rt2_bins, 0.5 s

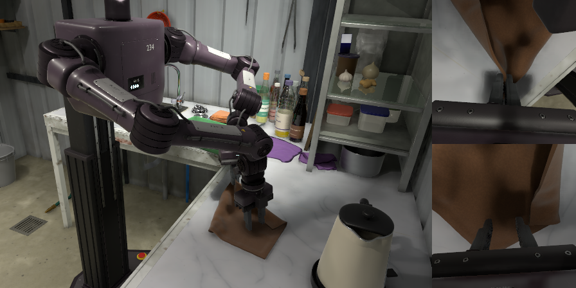R 526 32 38, 12 6 -99, 47 88 11, 38. L 397 152 83, 6 -3 -100, -76 -65 -3, 3. Camera 791 -765 676, -42 81 -42, 88 48 5

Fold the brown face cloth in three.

0 131 98 129 129 128 114 166 137 106 128 128 128 114 255
